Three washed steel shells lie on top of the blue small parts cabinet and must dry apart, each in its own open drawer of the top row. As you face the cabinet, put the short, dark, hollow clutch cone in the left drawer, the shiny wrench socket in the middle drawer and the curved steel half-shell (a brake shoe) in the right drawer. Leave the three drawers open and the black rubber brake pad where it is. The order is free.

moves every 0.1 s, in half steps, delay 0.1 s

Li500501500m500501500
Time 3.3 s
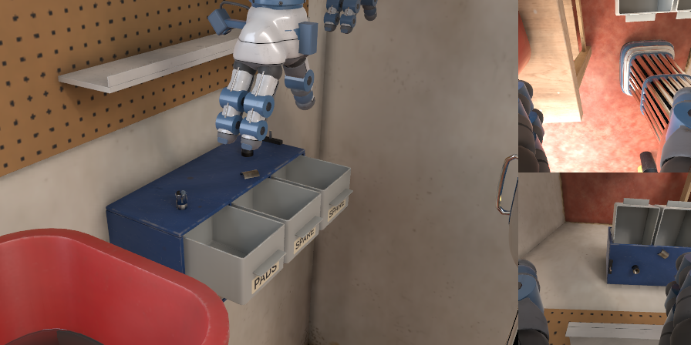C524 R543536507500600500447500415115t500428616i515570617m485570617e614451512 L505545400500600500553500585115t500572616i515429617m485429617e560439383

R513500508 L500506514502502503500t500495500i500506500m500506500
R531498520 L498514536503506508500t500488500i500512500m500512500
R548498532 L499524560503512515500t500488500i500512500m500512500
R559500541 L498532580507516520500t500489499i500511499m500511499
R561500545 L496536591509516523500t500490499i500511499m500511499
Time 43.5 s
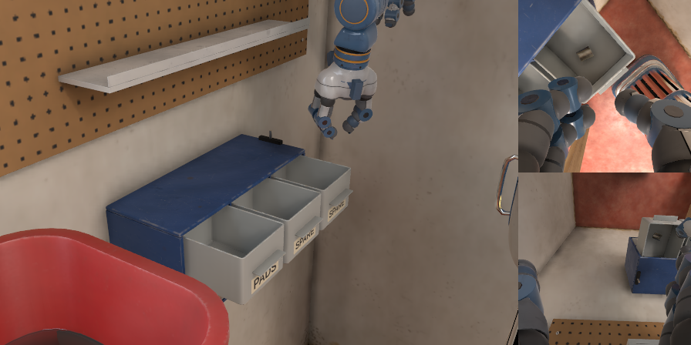C524 R565536522500600500447500415115t500428616i515570617m485570617e632444516 L536580485493598518596502529018t500521616i515480617m485480617e568460447

hold
hold
hold
hold
hold
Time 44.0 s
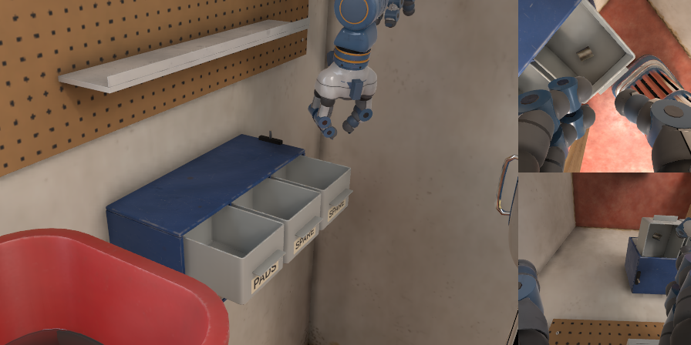C524 R565536522500600500447500415115t500428616i515570617m485570617e632444516 L536580485493598518596502529018t500521616i515480617m485480617e568461447

done
